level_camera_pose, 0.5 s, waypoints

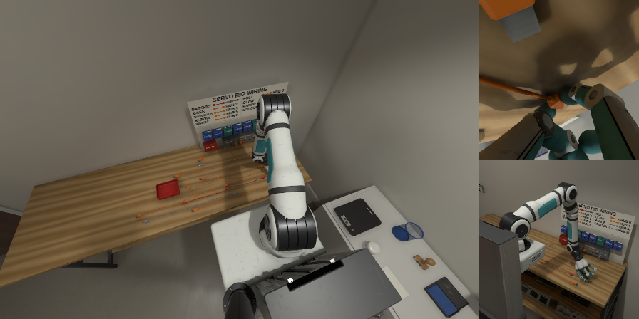R 268 933 557, 65 75 8, 75 -66 9, 38, tips 0 28 100, 15 -3 147, 16 22 108, -15 20 107, -12 -2 146. Camera 950, 0 83 56, 100 0 0
R567733389565575508575434509038t500500500i500500500m500500500r500500500l500500500

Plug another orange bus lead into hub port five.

R566726390565575510574434511038i491501496l507500496
